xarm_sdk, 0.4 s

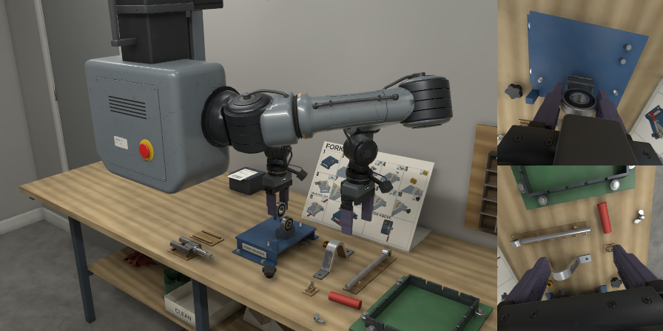R 395 -297 206, 0 0 -100, -100 -1 0, 94. L 460 30 133, 0 0 -100, 100 0 0, 51. Base. Camera -702 -908 818, 70 63 -34, 67 -75 -3
right.set_servo_cartesian([395.0, -296.7, 206.1, -179.9, 0.0, -89.7])
right.set_gripper_position(850)
left.set_servo_cartesian([460.4, 30.0, 133.0, -179.8, 0.1, 90.3])
left.set_gripper_position(464)
base.move(0.0, 0.0, 0.0)

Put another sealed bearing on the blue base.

right.set_servo_cartesian([395.0, -296.3, 205.9, -179.9, 0.1, -89.7])
left.set_servo_cartesian([462.7, 20.9, 112.2, -180.3, 0.0, 90.3])
left.set_gripper_position(355)
base.move(-0.1, 0.0, 0.0)
